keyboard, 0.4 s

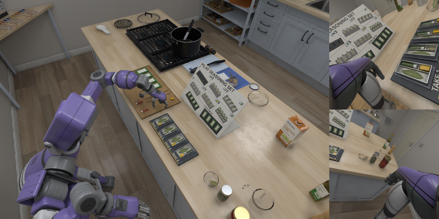R -125 783 194, 0 100 0, 100 0 0, 96, tips 15 -12 123, 21 106 124, 4 106 125, -13 107 122. L -34 977 877, -1 100 0, -100 -1 6, 41, tips 15 -7 125, 15 -84 126, 6 -43 74, -10 -40 66. Base. Camera 1953, 0 75 66, 100 0 0

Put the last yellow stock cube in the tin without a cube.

L> d42 w56 q16 x21 thumb 0 -11 0 index 0 7 0
